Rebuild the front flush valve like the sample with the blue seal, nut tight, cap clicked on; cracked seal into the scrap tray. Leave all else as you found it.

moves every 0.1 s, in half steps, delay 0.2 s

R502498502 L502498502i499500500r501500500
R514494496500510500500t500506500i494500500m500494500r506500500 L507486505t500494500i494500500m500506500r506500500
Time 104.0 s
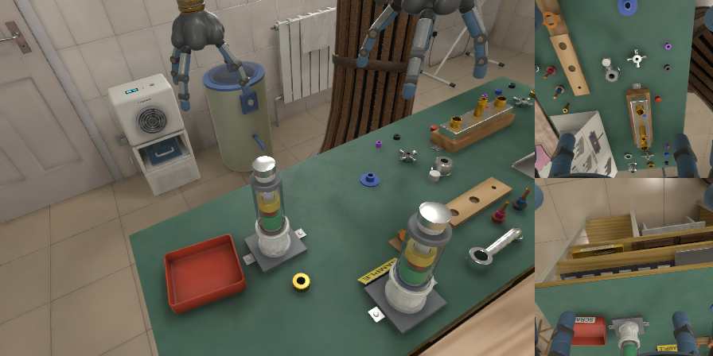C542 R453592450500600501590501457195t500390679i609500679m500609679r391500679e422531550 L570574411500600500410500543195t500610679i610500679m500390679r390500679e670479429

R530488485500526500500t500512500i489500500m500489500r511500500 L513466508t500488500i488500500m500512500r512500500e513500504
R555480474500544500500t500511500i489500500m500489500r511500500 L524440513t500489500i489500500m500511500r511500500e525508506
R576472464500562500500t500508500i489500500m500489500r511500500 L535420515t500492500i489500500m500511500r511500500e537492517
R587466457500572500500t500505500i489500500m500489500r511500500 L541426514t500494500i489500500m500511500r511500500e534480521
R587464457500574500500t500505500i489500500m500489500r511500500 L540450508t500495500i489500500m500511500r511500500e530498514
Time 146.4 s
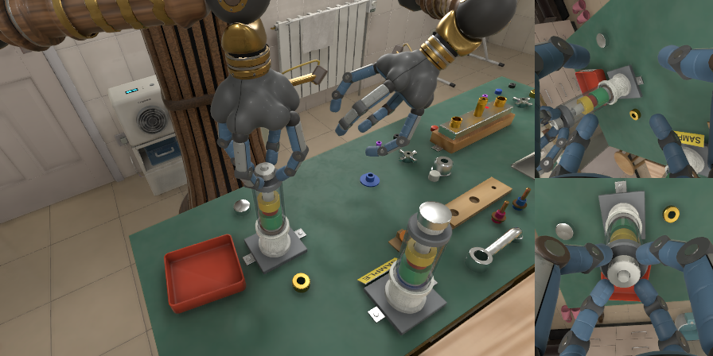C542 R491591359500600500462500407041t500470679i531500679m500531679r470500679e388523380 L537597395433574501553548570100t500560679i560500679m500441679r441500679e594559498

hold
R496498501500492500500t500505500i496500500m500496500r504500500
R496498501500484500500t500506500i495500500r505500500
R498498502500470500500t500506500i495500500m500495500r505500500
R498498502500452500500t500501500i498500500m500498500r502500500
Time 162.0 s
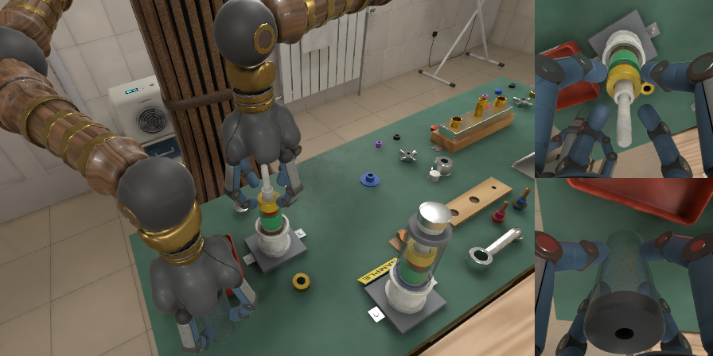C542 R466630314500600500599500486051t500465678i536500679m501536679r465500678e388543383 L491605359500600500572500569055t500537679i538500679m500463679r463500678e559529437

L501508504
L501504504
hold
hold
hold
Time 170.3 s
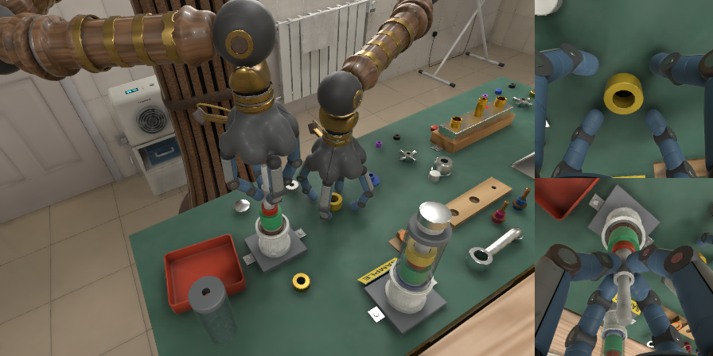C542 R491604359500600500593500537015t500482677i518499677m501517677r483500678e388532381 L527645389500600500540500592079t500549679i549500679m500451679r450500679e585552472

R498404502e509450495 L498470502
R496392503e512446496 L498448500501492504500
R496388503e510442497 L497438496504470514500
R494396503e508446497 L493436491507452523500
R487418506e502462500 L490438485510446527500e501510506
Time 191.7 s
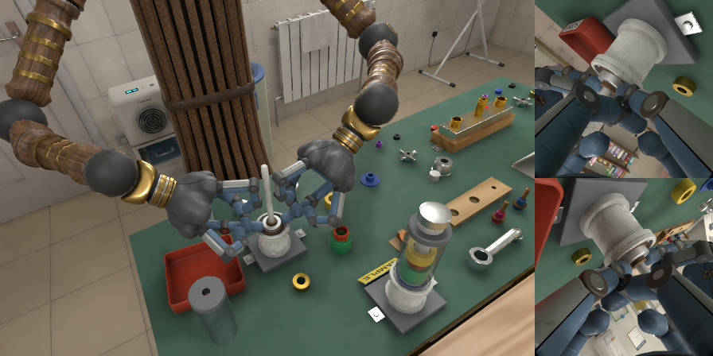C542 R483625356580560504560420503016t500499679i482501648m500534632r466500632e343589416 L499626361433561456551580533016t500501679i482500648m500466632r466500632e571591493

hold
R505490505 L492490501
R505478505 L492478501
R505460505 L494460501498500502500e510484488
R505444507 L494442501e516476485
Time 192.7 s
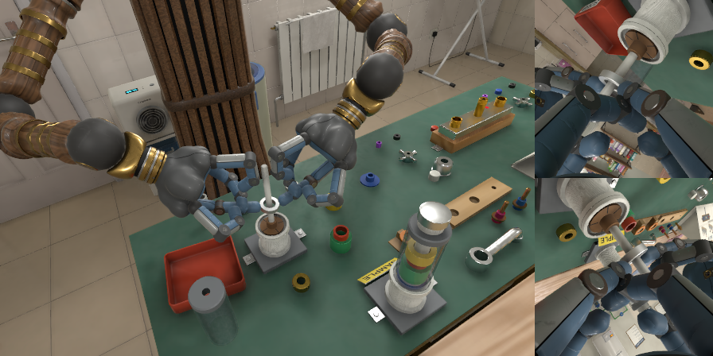C542 R483609356579561504561421503016t500498679i482501648m500534632r466500632e341582411 L499609361434560456550580533018t500504680i482500649m500466632r466500632e576585491

R505412505e504460471 L494410501
R505416507e504460473 L496414503
R506428515e503466477 L496426511
R510460539 L501460534
R518496564 L507496560
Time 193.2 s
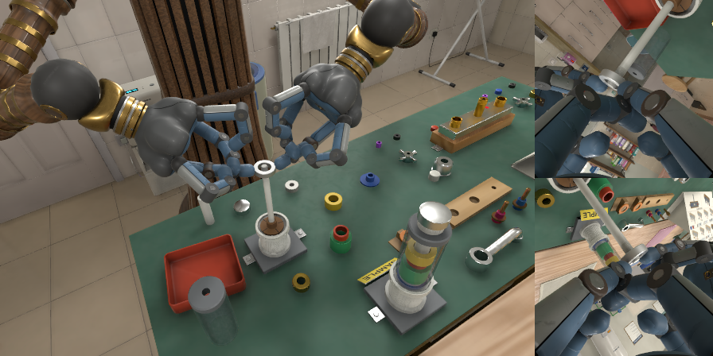C542 R484586356579561504561421503016t500498679i482501648m500534632r466500632e339570403 L499586361434560456550580533018t500504680i482500649m500466632r466500632e582574485

R521526576 L513524571
R520540578e502538524 L511540573e500538569
R519550574e502540526 L510550569
R519556570e504544528 L510554565
R518560566e507546531 L507558562
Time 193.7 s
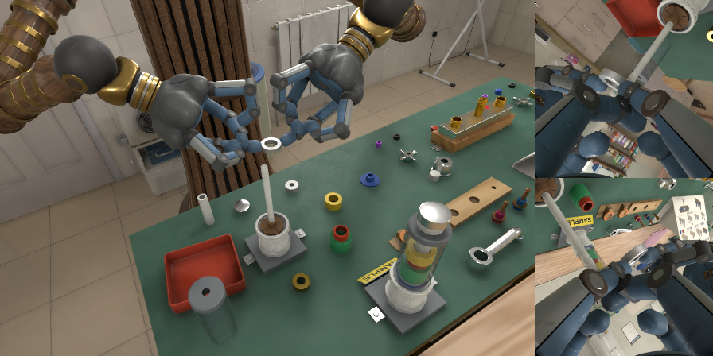C542 R487586370579561503561420503016t500498679i482501648m500534632r466500632e338574406 L502586376434560455550580533019t500504681i482500649m500466632r466500632e585578499

R518562564e507546533 L505562560
R517564562e507546535 L505564558
R515568560e508546537 L506568554
R514570556e508544539 L505570550
R514572551e508544539 L503572546
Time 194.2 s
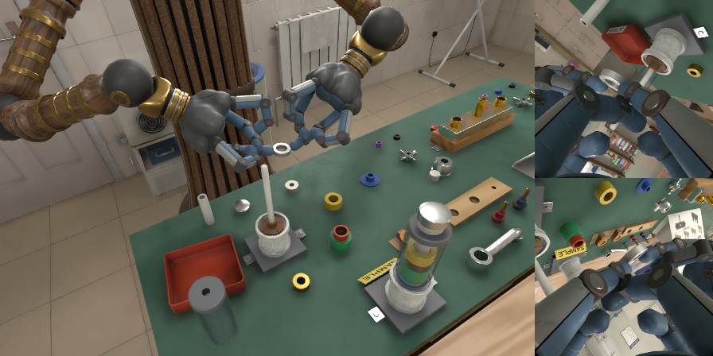C542 R491602387580560503560420503016t500498679i482501648m500534632r466500632e338586415 L506602392433560455550580533019t500505681i482500649m500466632r466500632e580590520

R513576547e508542539 L500574542
R512580541e508538539 L499576536
R511582535e508532537 L498578531
R508580529 L497580523
R507570519 L494568513
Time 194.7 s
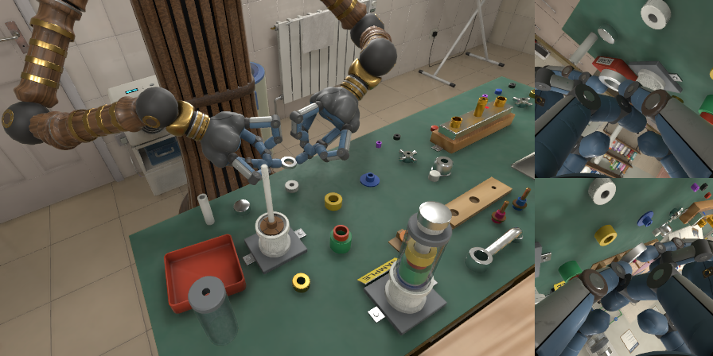C542 R494622398580560504560420504015t500499679i482501648m500534632r466500632e339597426 L509622404433560455550580533020t500505681i482500649m500466632r466500632e572598537

R506554513 L493552507
R503538508 L492536503
R503526506 L492522501
R503518506 L492512501
R503510506 L492508501
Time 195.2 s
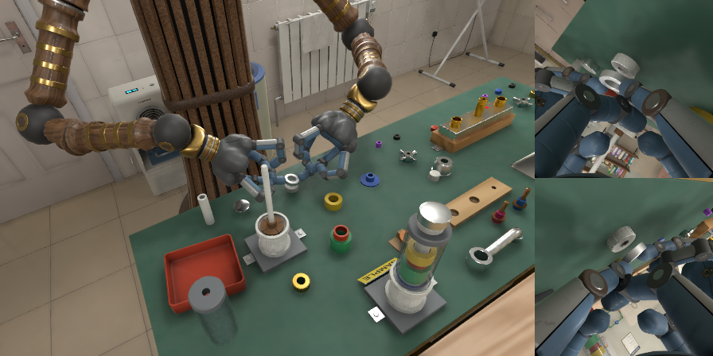C542 R495638402580560504560420504015t500499679i482501648m500534632r466500632e340602433 L510639407433560456550580533021t500506682i482500649m500466632r466500632e567602542

L492504499
hold
R505500507
hold
hold
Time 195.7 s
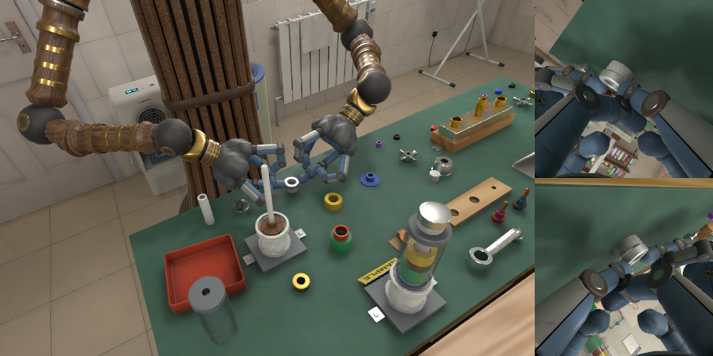C542 R495641402579561504561421504016t500499679i482501648m500534632r466500632e340602433 L510641407433560456550580533018t500503680i482500649m500466632r466500632e566603542

R495498505 L499498506
R484496504502500498500 L510498513502498502500
R477490497506506499500 L522494515509490507500
R474482490514512502500 L529490516518478513500
R472466474533526505500 L539486514532464522500
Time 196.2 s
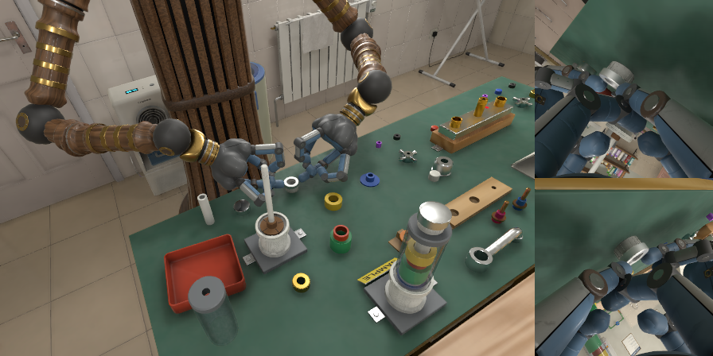C542 R493641402580560504560420503015t500499679i482501648m500534632r466500632e339602434 L511641408433560456550580534016t500501679i482500649m500466632r466500632e566602543

R468450458548542507500 L544480512541452530500
R468444448554548508500 L546476507545446534500
R469446444556550510500 L545476505545446534500
R471446442558550510500 L545474501545446534500
R471446442558550510500 L546474499545446534500
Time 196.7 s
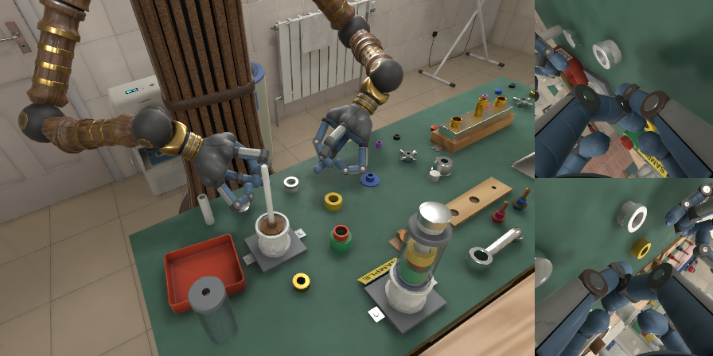C542 R485631393578563501558429460015t500499679i482501648m500534632r466500632e338604437 L522637411437560451513571570016t500501679i482500649m500466632r466500632e565602550

R471448440556552510500e516484461 L544474499545448532500
R470450438556552510500e514476456 L542472500545448532500
R466452436556550508500e512472456 L544472499547446533500
R465454439556550508500e510470456 L544472499547446533500
R461456439556552510500e506468457 L544472497545446534500
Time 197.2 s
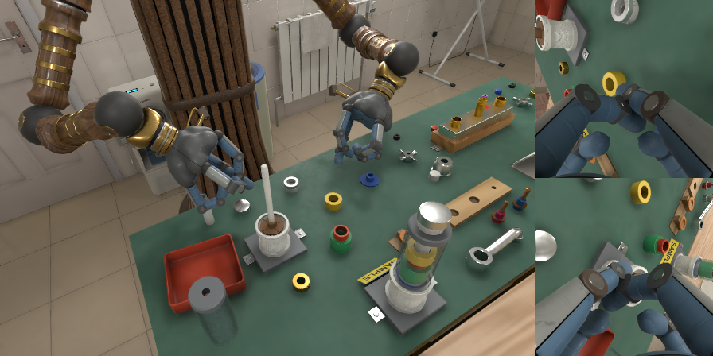C542 R477617377572570501529472409015t500499679i482501648m500534632r466500632e343601429 L535630411444564448455530584016t500501679i482500649m500466632r466500632e566601550

R455458442556552510500e504466461 L544472497545444532500
R447464443556550508500e497468468 L544472499545446532500
R442472450554548508500e492472475 L544472499545446532500
R446480464546542507500e491480483 L540476500541450530500
R454488477535532505500 L535478501534458525500
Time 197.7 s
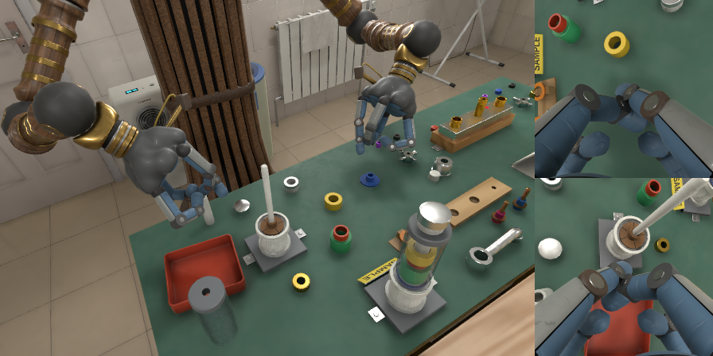C542 R465606360567574506481525405015t500499679i482501648m500534632r466500632e344592419 L548623410450571451417477551016t500501679i482500649m500466632r466500632e572597546

R472494490521518503500 L520486501520476515500
R490498498 L504494501507492505500
hold
hold
hold
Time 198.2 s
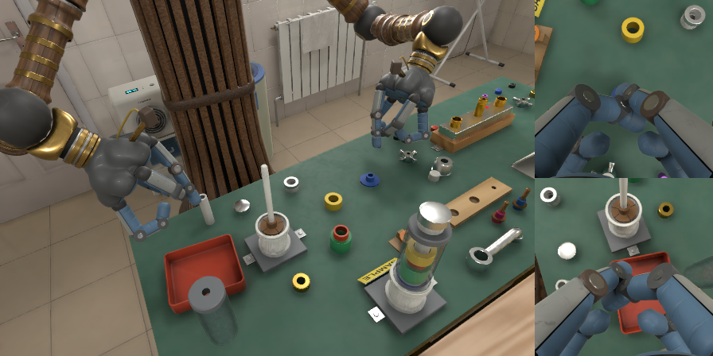C542 R456603354566574510458548423015t500499679i482501648m500534632r466500632e342590417 L556619410451574454414452516016t500501679i482500649m500466632r466500632e576594542

hold
L498498500
L498498498
Le508494497
hold
hold
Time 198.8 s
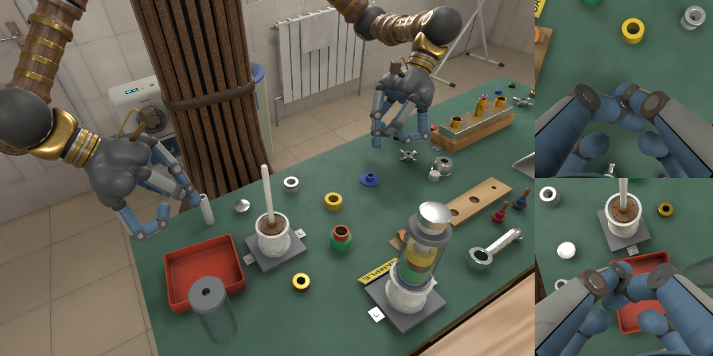C542 R456603354566574510458548423015t500499679i482501648m500534632r466500632e342590417 L556619409451574454414452516016t500501679i482500649m500466632r466500632e576594542

hold
Rt500495502i506499506m500502504r499500504
Rt500469510i532499526m500512525r488500525
Rt500430511i578499537m500540544r460500544
Rt500417502i603500526m500559539r441500539
Rt500427489i587500506m500556519r444500519
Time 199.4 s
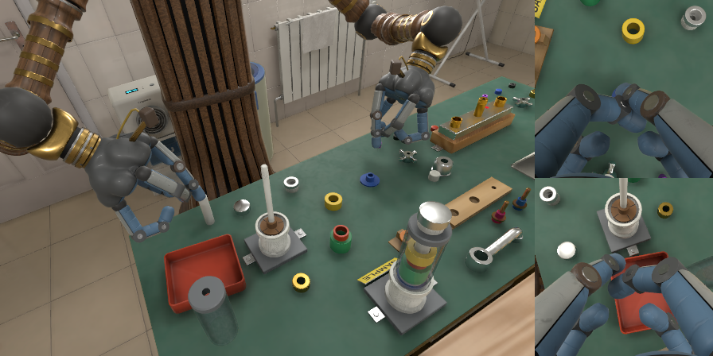C542 R456603354566574510458548423043t500478687i501500666m500541650r459500650e342590417 L556619409451574454414452516016t500501679i482500649m500466632r466500632e577593542

Ri558500492
Rm500518498r482500498
Rm500509499
Rt500497499
Rt500506500i497500500m500496500r503500500
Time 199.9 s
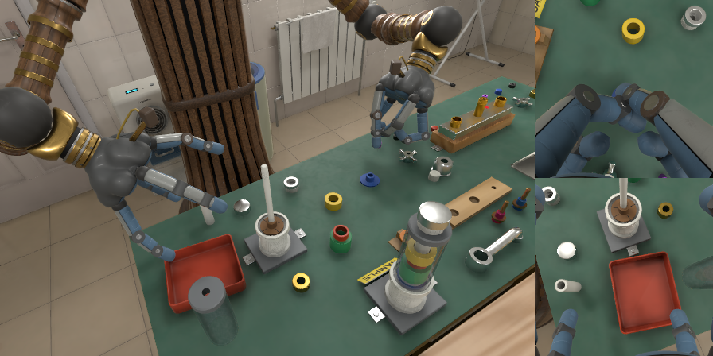C542 R456603354566574510458548423195t500391679i607500679m500607679r393500679e342590417 L556619409451574454414452516016t500501679i482500649m500466632r466500632e577593542

Rt500514503i485500504m500480505r520500505
Rt500514503i484500504m500480505
Rt500513503i486500503m500480504r520500504
Rt500509501i490500501m500480503r520500503
Rt500508500i492500500m500480501r520500501
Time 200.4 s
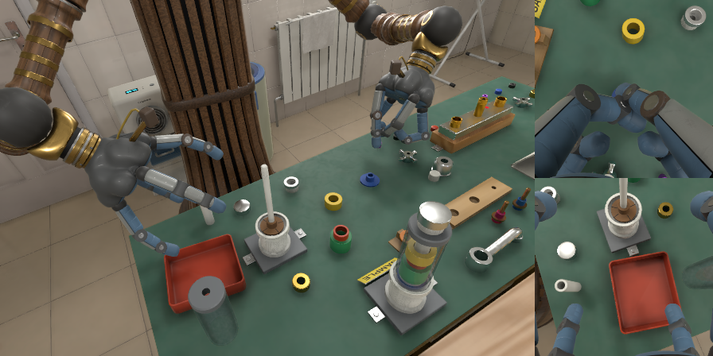C542 R456603354566574510458548423168t500404682i595500682m500592683r408500683e342590417 L556619409451574454414452516016t500501679i482500649m500466632r466500632e577593542

Rt500507500i493500500m500480501r520500501
Rt500508499i493500499m500480499r520500499
Rt500509498i494500499m500480498r520500498
Rt500510498i494500499m500481497r519500497
Rt500510498i494500499m500481496r519500496
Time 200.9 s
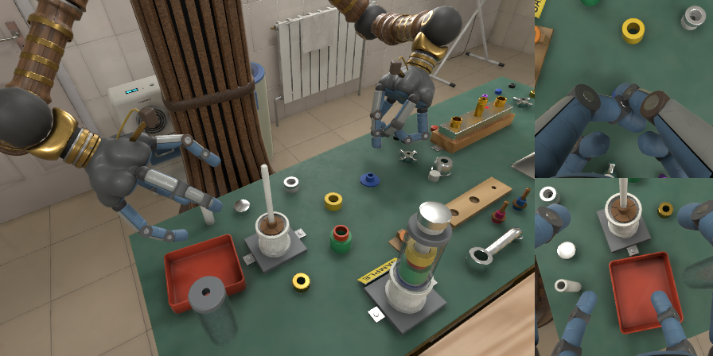C542 R456603354566574510458548423122t500419682i582500682m500560685r439500685e342590417 L556619409451574454414452516016t500501679i482500649m500466632r466500632e577593542

Ri494500498m500483496r517500496
Ri494500498m500487497r514500497
Ri494500498m500492498
hold
Lt500506503i506500507m500498506r499500506
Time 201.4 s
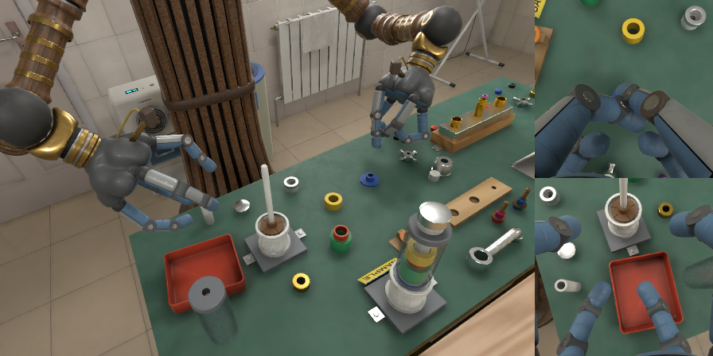C542 R456603354566574510458548423085t500430679i572500680m500535680r466500680e342590417 L556619409451574454414452516016t500501679i482500649m500466632r466500632e577593542

Lt500535511i533500525m500486528r486500528
Lt500574510i574500535m500457545r457500544
Lt500586499i606500524m500437537r437500537
Lt500566490i584500508m500442516r442500516
Lt500536489i559501493
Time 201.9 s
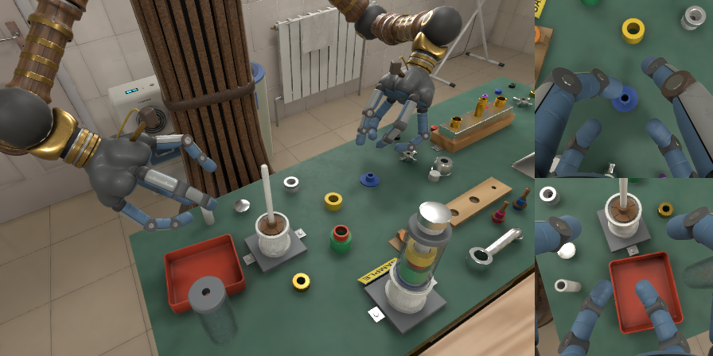C542 R456603354566574510458548423083t500430679i570500679m500532679r468500679e342590417 L556619409451574454414452516100t500557691i532499681m500438672r438500672e577593542

Lt500516493m500486498r486500498
Lt500506497
Lm500498500
Lt500493501i497500500m500504500r503500500
Lt500485503i485500504m500520505r520500505
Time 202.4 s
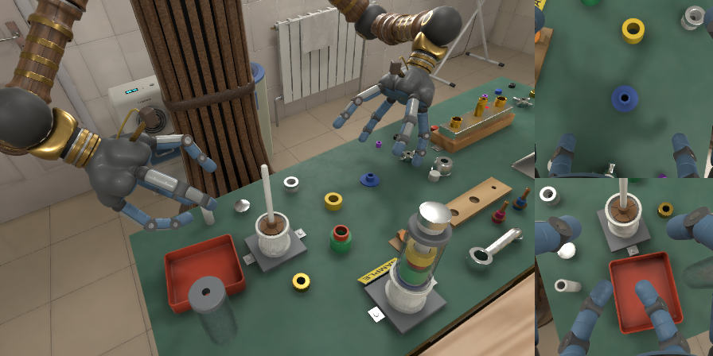C542 R456603354566574510458548423083t500430679i570500679m500532679r468500679e342590417 L556619409451574454414452516195t500609679i609500679m500391679r391500679e577593542

Lt500486503i484500504m500520505
Lt500488502i486500503m500520504r520500504
Lt500491501i490500501m500520503r520500503
Lt500492500i492500500m500520501r520500501
Lt500492500i493500500m500520501r520500501
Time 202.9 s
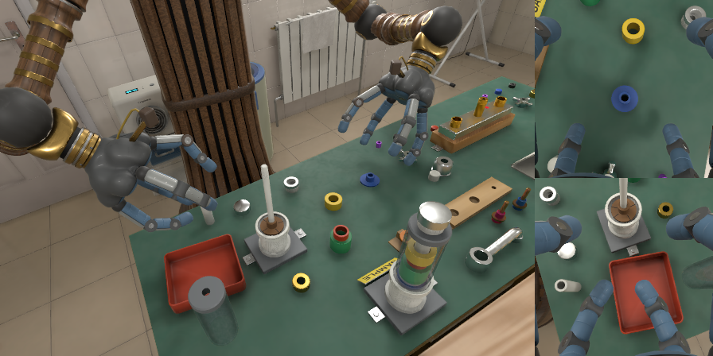C542 R456603354566574510458548423083t500430679i570500679m500532679r468500679e342590417 L556619409451574454414452516158t500591682i592500683m500414684r413500684e577593542

Lt500492499i493500499m500520499r520500499
Lt500491498i493500499m500520498r520500498
Lt500490497i494500499m500519497r519500497
Lt500491498i494500499m500519496r519500496
Li494500498m500517496r517500496
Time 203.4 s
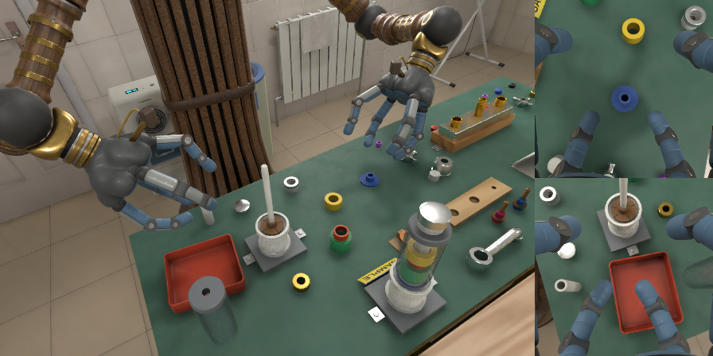C542 R456603354566574510458548423083t500430679i570500679m500532679r468500679e342590417 L556619409451574454414452516112t500577681i580500682m500446684r445500684e577593542

Li494500498m500514497r514500497
R503502504 L498502502i494500498
R519510505 L498514502m500504499
R540522508 L498530502
R562536511 L500550500
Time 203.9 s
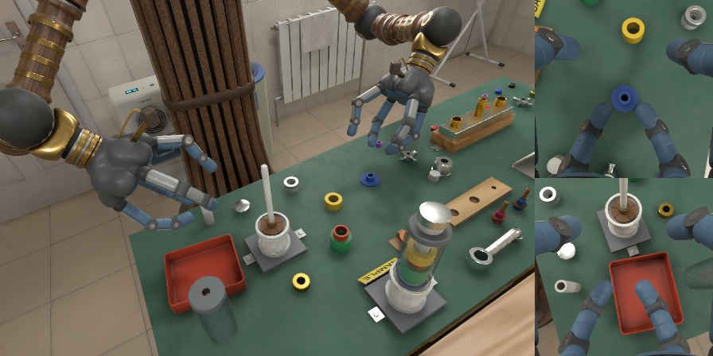C542 R457604354566574510458548423083t500430679i570500679m500532679r468500679e342590417 L556620409451574454414452516083t500570679i571500679m500467679r467500679e577593542

R579544513e545510491 L500560500
R585548516e549508489 L498550502
R581544516e549508491 L498532502
R565534513e541506492 L496514503
R546520509 L498502502
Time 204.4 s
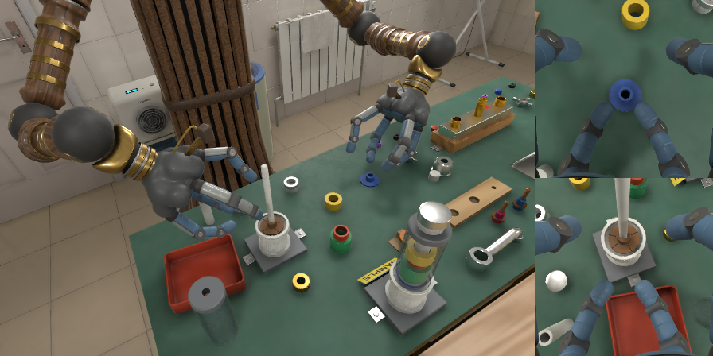C542 R477615357566574510458548423083t500430679i570500679m500532679r468500679e352592415 L556633409451574454414452516082t500570679i570500679m500468679r468500679e572598543

R521508507
hold
R496498501
hold
hold
